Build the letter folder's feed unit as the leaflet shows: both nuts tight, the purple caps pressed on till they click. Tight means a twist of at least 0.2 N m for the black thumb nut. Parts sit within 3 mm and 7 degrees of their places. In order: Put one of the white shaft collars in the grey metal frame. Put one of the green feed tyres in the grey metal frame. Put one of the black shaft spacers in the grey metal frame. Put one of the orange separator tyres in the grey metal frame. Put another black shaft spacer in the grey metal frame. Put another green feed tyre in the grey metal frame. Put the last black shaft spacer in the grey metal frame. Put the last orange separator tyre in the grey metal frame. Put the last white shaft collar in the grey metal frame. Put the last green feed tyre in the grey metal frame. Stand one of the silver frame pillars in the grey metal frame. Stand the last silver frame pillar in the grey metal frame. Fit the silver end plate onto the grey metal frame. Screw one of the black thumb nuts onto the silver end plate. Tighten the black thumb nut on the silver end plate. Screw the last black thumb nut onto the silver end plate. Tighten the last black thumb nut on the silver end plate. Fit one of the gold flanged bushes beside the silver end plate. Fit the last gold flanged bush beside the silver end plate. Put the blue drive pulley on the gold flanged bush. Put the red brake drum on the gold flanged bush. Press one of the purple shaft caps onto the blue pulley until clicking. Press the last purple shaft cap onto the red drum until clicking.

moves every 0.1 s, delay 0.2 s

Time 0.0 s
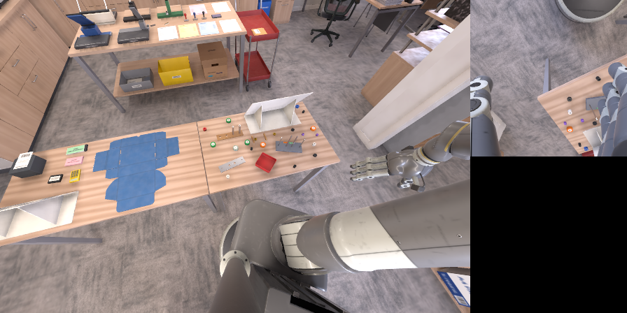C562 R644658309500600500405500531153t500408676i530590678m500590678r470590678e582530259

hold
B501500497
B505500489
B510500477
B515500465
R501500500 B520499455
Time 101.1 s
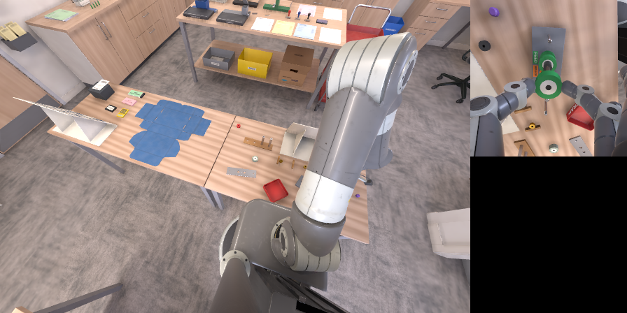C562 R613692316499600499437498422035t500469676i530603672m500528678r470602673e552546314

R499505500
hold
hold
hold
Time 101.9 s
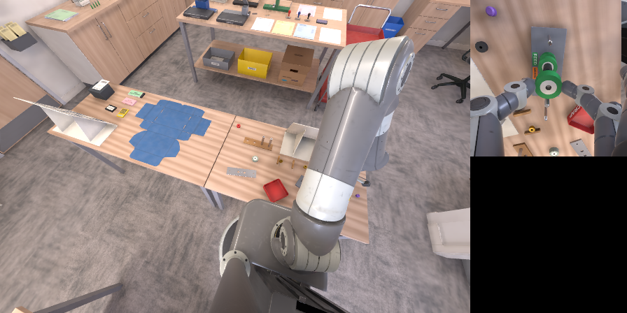C562 R613698317499600499437498422035t500469676i530603672m500528678r470602673e555548316

R500518500
R500513500t500503499m500495499r500501499
R500507500t500501500m500498500r500501500
R500503500t500499500m500501500r500500501
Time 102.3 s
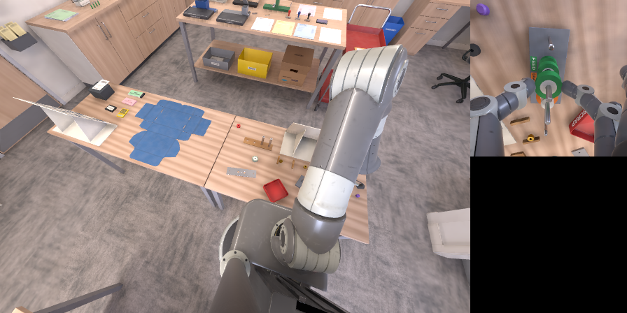C562 R613705316498600499437498422035t500469676i530603672m500528678r470602673e559553320

Rt500498500m500502500r500499501
Rt500496500m500503500
R500500500t500495500m500504500r500499500
Ri500511493m500504500r500511493
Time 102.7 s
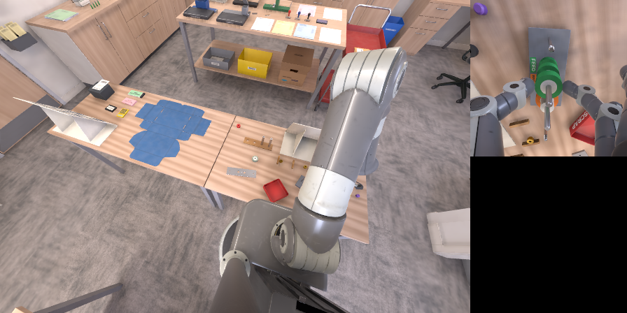C562 R613705317499600499437498422041t500466676i530603672m500531678r470602673e560554320

Ri500515490r500515490
R500498500i500515489r500516489
R500489500i500511491r500512490
R499478500i500508494r500508493
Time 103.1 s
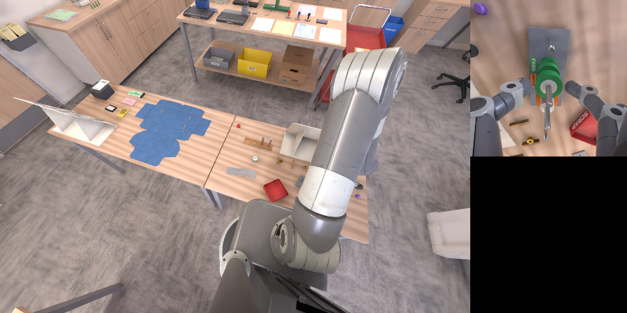C562 R613705317499600499437498422047t500463676i530616664m500534678r470615664e560553320

R494464502500499500500r500505496
R486456506500498500500t500505500i500502498m500495500r500504497
R468469515500495500500m500494500
R453487524499491500500t500505500m500494500
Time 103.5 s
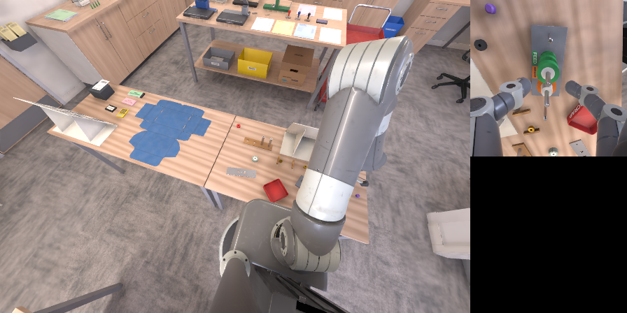C562 R610691318499600499439499421046t500464676i530624658m500533678r470625657e549544312

R447499530499490500500t500505500i500501499m500494500
R447504533500490500500t500505500
R450505535500489500500t500504499i500500501m500494498r500499501
R452505538500489501500t500511497i500496504m500484495r500495505
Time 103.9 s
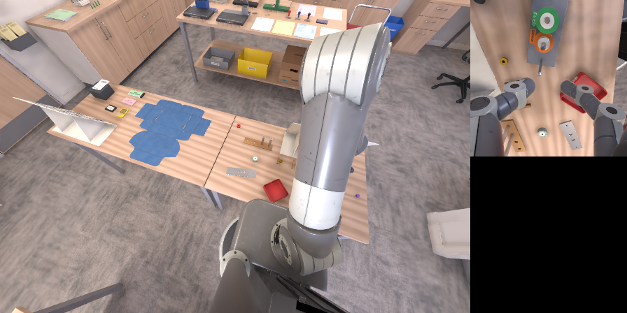C562 R588688330500600499450499413032t500470676i530625657m500526678r470625657e533541308

R454505541500490501500t500502500i500500501m500501500r500499500
R457505543501490500500m500505502
R459505545501489500500r500504496
R462504548501489501500r500503497
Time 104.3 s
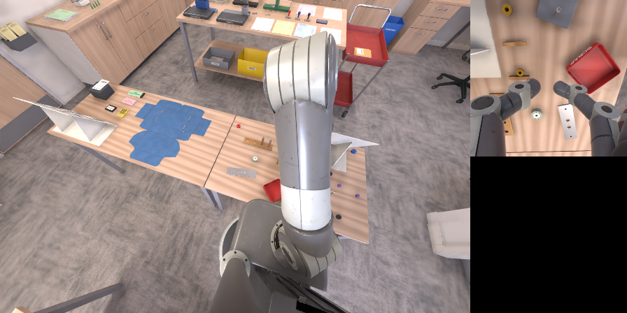C562 R566690351500600499467499406025t500475675i530624658m500523678r470620661e519545309

R465504551501490501500i500501499r500503497
R469505553501490500500r500503497
R471505554501490500500r500503497
R475505554501490501500i500502498r500503497
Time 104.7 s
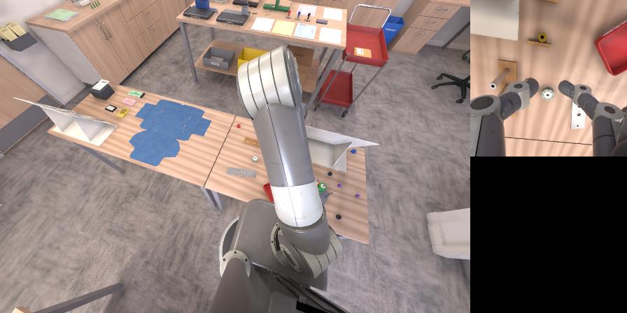C562 R552692370500600499481499402027t500474676i530623658m500524678r470619662e509554315

R480509550501491501500r500503497
R485513544501492501500r500503497
R490514531501494501500r500505496
R496512518502497500500
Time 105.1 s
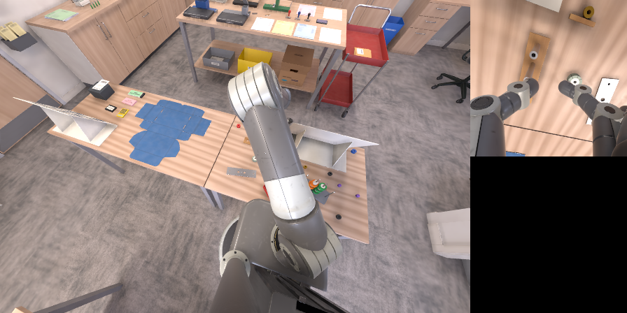C562 R542696392500600498495498400027t500474676i530623659m500524678r470616664e507566324

R499506507502499500500
R501501501r500505495
Rr500504496
R501500500r500504496
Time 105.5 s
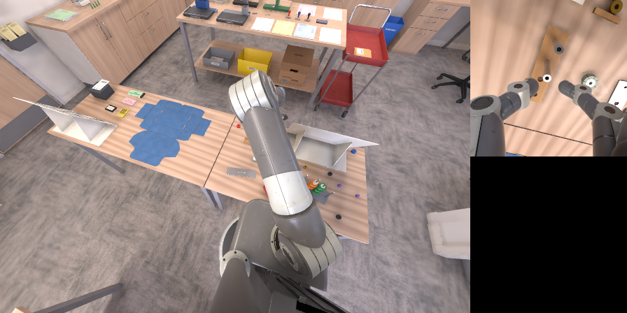C562 R541700397500600499498499400027t500474676i530623659m500524678r470621660e507570327

R500502500r500503497
R500514500
R501526501
R501528501r500503497
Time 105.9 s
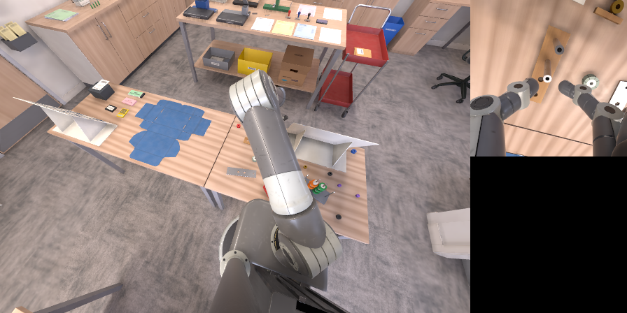C562 R541702397500600500497500400027t500474676i530623659m500524678r470619662e507572328

R500524501r500503497
R500519499r500503497
R501514499t500504500i500502498m500495500r500507494
R500510500t500505500
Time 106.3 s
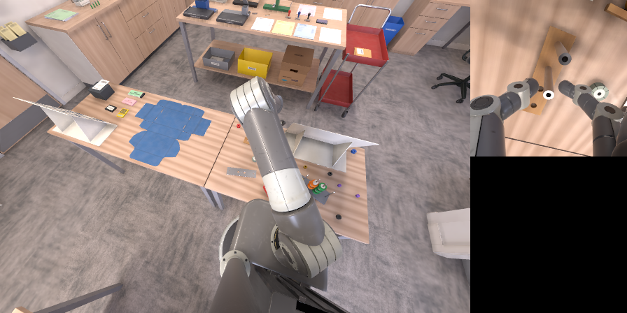C562 R541714397500600500497500400027t500474676i530623659m500524678r470617663e508579332

R499506500m500494500
R500502500t500505500m500494500
Rt500505500m500495500
Rt500501500m500498499
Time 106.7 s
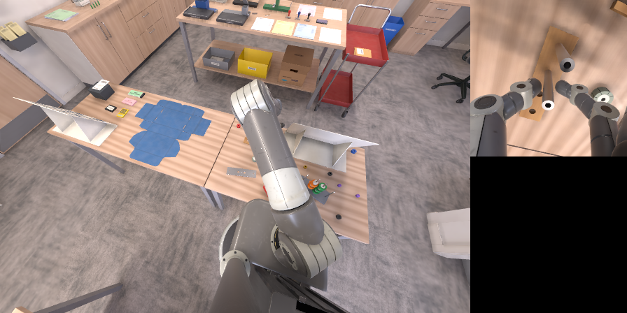C562 R541716398500600500498500400016t500479676i530622660m500518678r470624657e508580333

R500500500t500507498i500501499m500489496r500498501
R500499500t500512495i500497502m500481492r500494505
R500493500t500516494i500493505m500477490r500493506
R500486500t500514494i500492506m500480491r500492506
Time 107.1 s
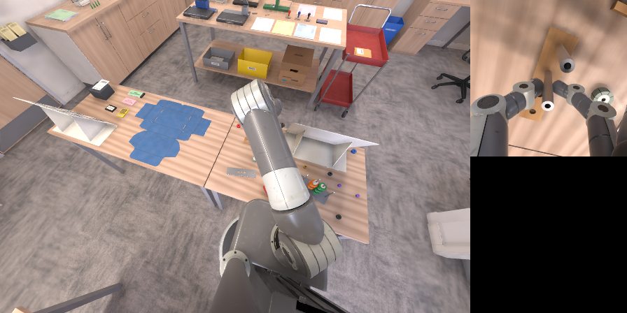C562 R541716398500600500497500400008t500482675i530617663m500513677r470621660e508580333

R500475500t500513495i500495503m500481492r500492506
R500465499t500511496i500499501m500482493r500492506
R502454498t500510496i500501499m500484493r500492505
R506449493499502500500t500509496i500502499m500485493r500492505
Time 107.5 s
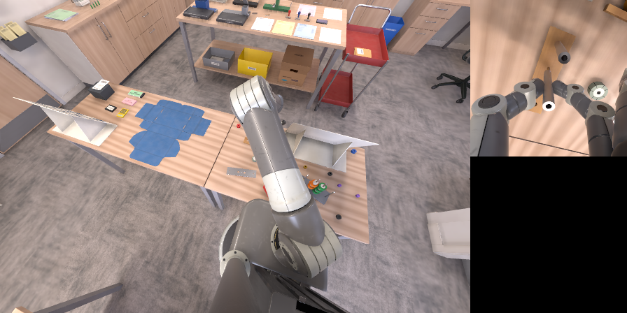C562 R541706397500600500497500400007t500483675i530606671m500513677r470612667e508573329

R519461477499507500500t500508497m500486494r500492505e508467480
R532477461499511500500m500487495r500492505
R539488452499513500500t500507497m500488495
R540492450499514500500r500497501
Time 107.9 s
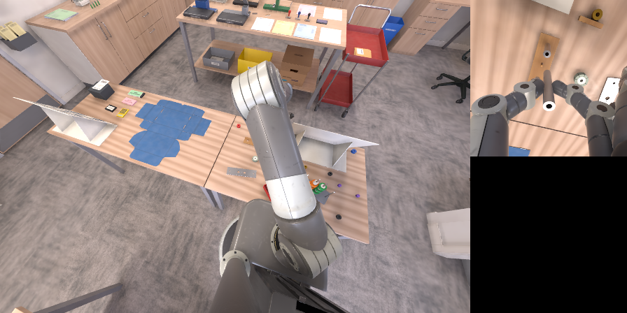C562 R551688385500600500486500401008t500483675i530606671m500514678r470601674e510559320

R539494450499514500500m500489495r500499500
R540495451499514500500r500499500
R541495450499514500500r500497501
R539494451499514500500t500508497m500487495r500496501
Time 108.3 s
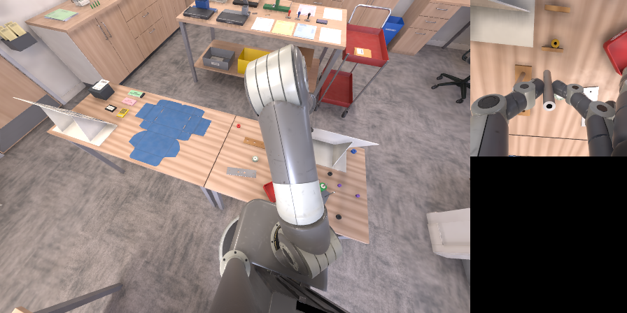C562 R567686366499600500467500406008t500482675i530607671m500514677r470599675e517549314

R539494451499514500500t500509497m500485494r500497501
R539495451499514500500
R537498454499513499500
R532503460499511499500m500486494
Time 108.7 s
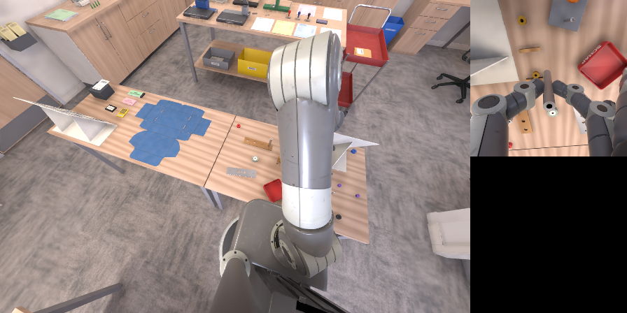C562 R584683344499600500448500415008t500483675i530607671m500513677r470595676e526543309

R522509473499507500500
R512512486499504500500t500508497m500487495
R505508495
hold
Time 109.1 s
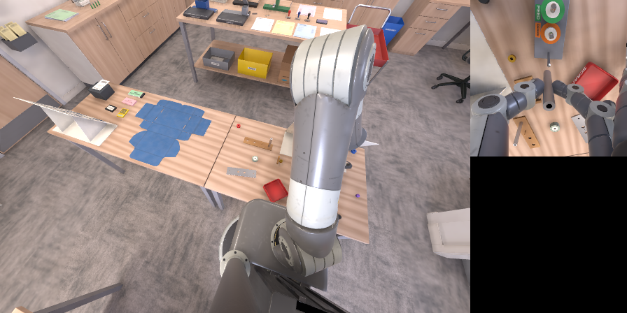C562 R594687331499600500438499422008t500483675i530607671m500514677r470595676e534543310

Rm500488495
R500500500t500507497
Rm500489495
R500502500499500501500
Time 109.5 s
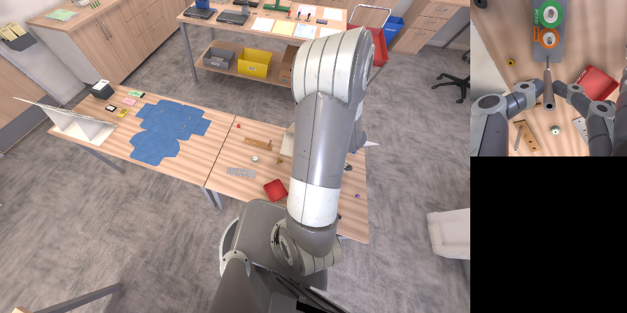C562 R595687331499600499437499422008t500483675i530607671m500514678r470595676e534543311

R501503500497500502500
R502504501t500508497m500487495
R501505501t500509497m500485494
R500504500t500510496m500484493
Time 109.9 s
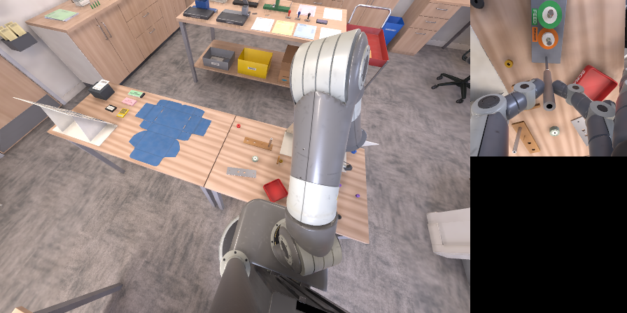C562 R595689331497600497437496422008t500483675i530607671m500514677r470595676e534545313

R499504500
R500504500m500485494
R500504500
R500504500
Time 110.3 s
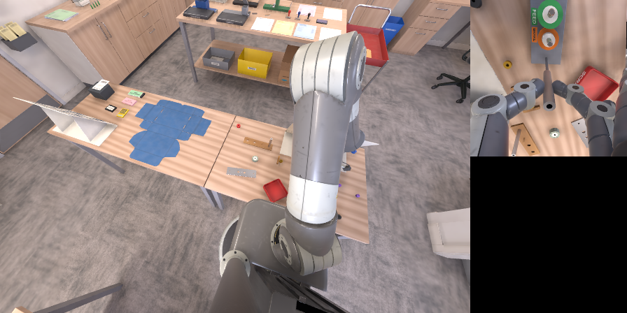C562 R595690331497600497438496422008t500483675i530607671m500514677r470595676e535546315

R500504499
R500500500
hold
hold
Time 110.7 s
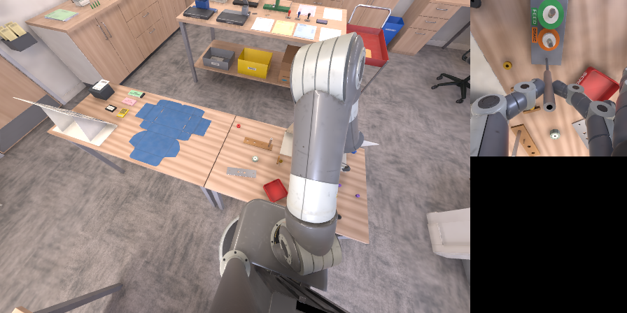C562 R595691331498600497437496422008t500483675i530607671m500514677r470595676e535546315

hold
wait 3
R500501499
R499502499
R500502499
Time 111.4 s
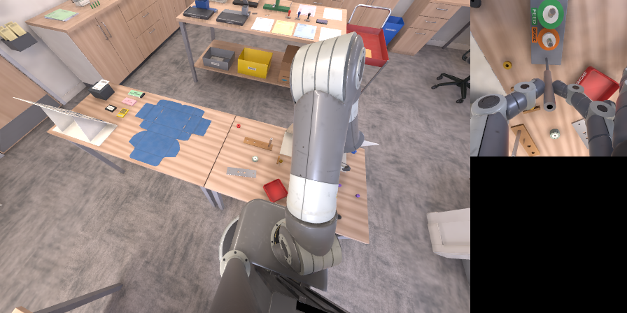C562 R595691331498600497437496422008t500483675i530607671m500514677r470595676e535547315

hold
hold
R500502501
hold
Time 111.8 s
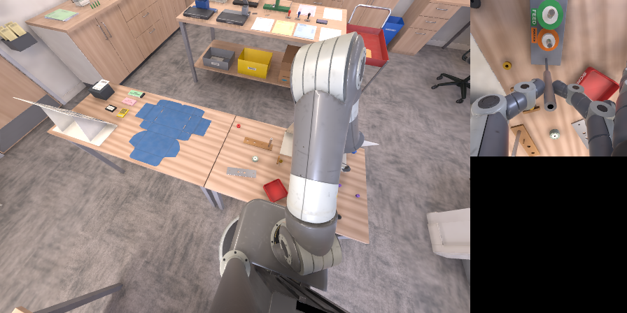C562 R595691331498600497437496422008t500483675i530607671m500514677r470595676e536546315

hold
Rt500509497m500484493
hold
hold
hold
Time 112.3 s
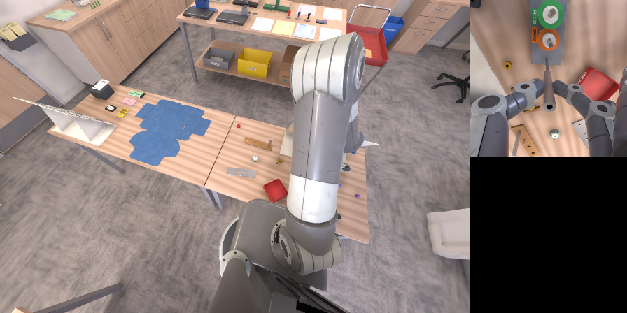C562 R595691331498600497437496422007t500483675i530607671m500514677r470595676e536547315

hold
hold
R499501500
hold
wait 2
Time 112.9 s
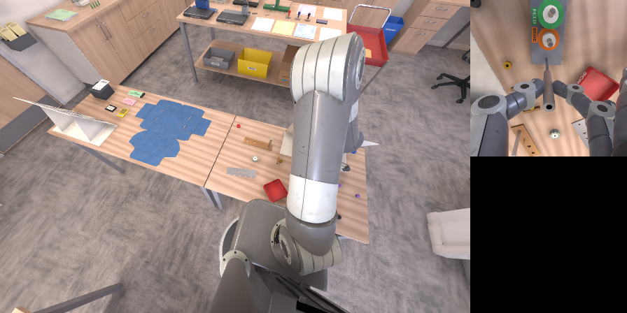C562 R595691331498600497437496422008t500483675i530607671m500513677r470595676e535547315

hold
hold
hold
hold
R500500499
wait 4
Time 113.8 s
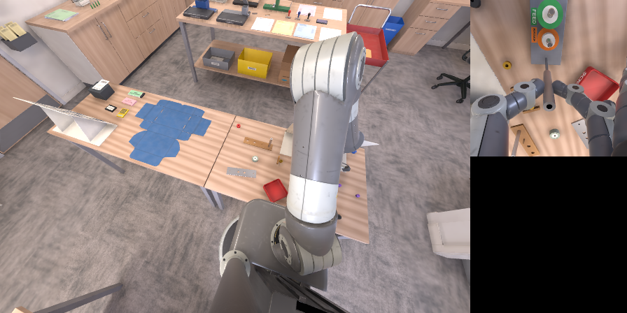C562 R595691331497600497437496422008t500483675i530607671m500513677r470595676e535546315

R500501500
hold
R500501499
R501500499
R501500500
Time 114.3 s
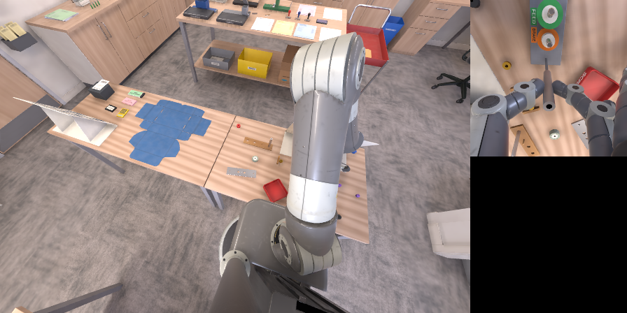C562 R595691331498600497438496422008t500483675i530607671m500513677r470595676e535547315

R501500501
hold
hold
hold
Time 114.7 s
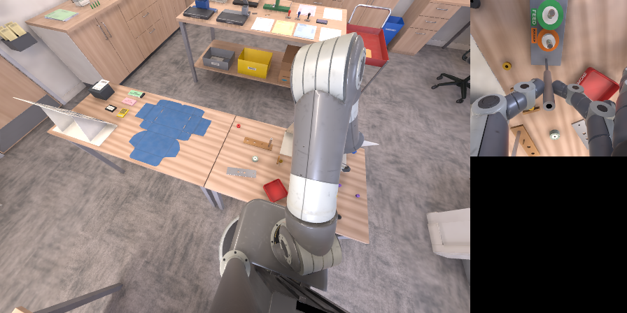C562 R595692331497600497437496422008t500483675i530607671m500513677r470595676e536547316

hold
R500501500
hold
R500501500
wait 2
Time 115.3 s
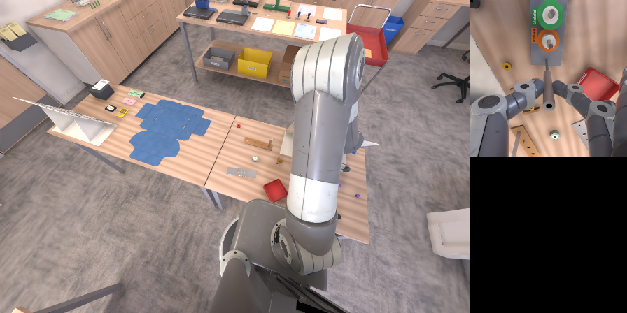C562 R595692331497600497438496422008t500483675i530607671m500513677r470595676e536547316

hold
R500507500
R500516500
R500525500
R500531500
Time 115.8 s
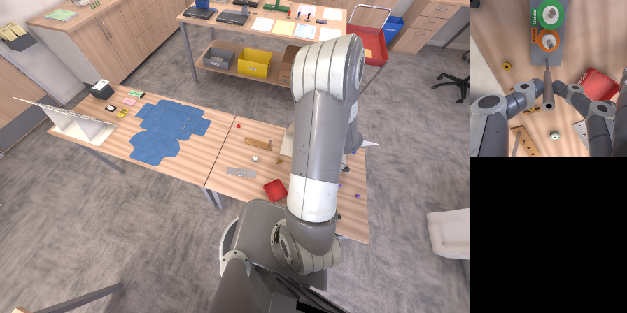C562 R595695331497600497437496422008t500483675i530607671m500513677r470595676e537549318

R500533500
R500531500
R500523500m500485494
R500515500t500507498i500501499m500489496
